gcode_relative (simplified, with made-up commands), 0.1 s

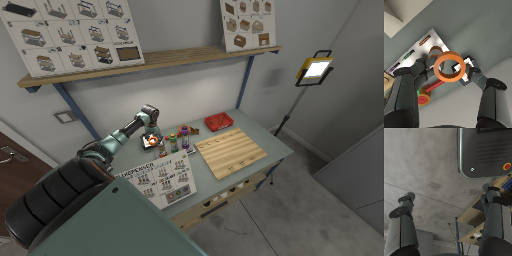R 73 -277 641, 14 -4 -99, 5 100 -4, 126, tips 0 -75 146, 12 74 147, -12 74 147. L 426 572 1065, -5 13 -99, -39 91 14, 50, tips 0 38 145, 12 -29 146, -12 -29 146. Base. Head 35 43. Camera 118 50 1699, 60 42 -69, 57 -82 0

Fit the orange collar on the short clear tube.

T1 G91 G1 X0.4 Y-0.1 Z-0.1
T2 G91 G1 X12.0 Y-6.4 Z-2.9 A0.3 B0.3 C-0.6 S34.7
